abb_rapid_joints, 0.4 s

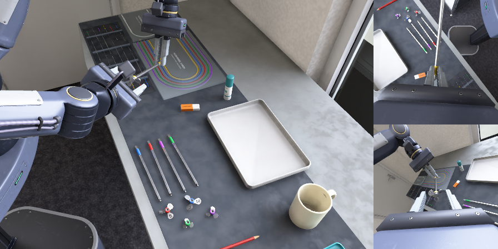R joints -33 42 3 90 68 32 108, 457 237 286, 10 90 -42, 81 -32 -49, 50. L joints 42 31 24 66 -8 89 -116, 476 408 216, -4 -42 -91, -99 10 0, 7. Torso joints 524. Camera 690 -293 777, -12 65 -75, 98 20 1
T_ROB_R: MoveAbsJ [-33.3,42.1,3.1,90.5,68.0,31.6,107.7], vmax, fine, tool0;
T_ROB_R: g_MoveTo 50.2;
T_ROB_L: MoveAbsJ [41.7,31.4,23.5,66.3,-8.2,88.5,-115.9], vmax, fine, tool0;
T_ROB_L: g_MoveTo 6.6;
Set_torso [523.7];

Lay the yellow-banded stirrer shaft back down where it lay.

T_ROB_R: MoveAbsJ [-33.4,42.0,3.1,90.6,67.9,31.5,107.8], vmax, fine, tool0;
T_ROB_R: g_MoveTo 29.3;
T_ROB_L: MoveAbsJ [41.7,31.5,23.5,66.2,-8.1,88.6,-116.0], vmax, fine, tool0;
T_ROB_L: g_MoveTo 0.0;
